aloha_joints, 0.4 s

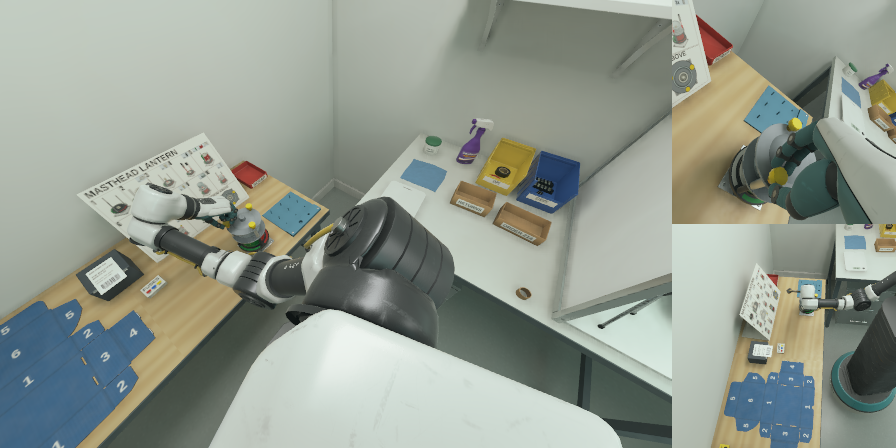R joints 35 0 67 -38 -110 94, 504 -339 975, -2 1 -100, -26 -96 0, 14, tips 14 31 124, 24 60 125, 6 60 126, -10 43 56, -22 42 51. Torso joints 460. Base. Head -69 54. Camera 18 -72 1553, 22 -55 -81, -93 -37 0
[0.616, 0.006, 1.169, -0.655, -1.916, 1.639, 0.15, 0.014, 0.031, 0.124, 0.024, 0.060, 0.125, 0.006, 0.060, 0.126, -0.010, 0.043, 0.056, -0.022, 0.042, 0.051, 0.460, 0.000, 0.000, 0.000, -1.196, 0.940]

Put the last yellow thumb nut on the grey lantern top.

[0.520, 0.003, 1.326, -0.666, -1.806, 1.425, 0.20, 0.014, 0.028, 0.124, 0.024, 0.064, 0.126, 0.006, 0.064, 0.126, -0.010, 0.044, 0.055, -0.021, 0.041, 0.052, 0.460, 0.000, 0.000, 0.000, -1.195, 0.940]
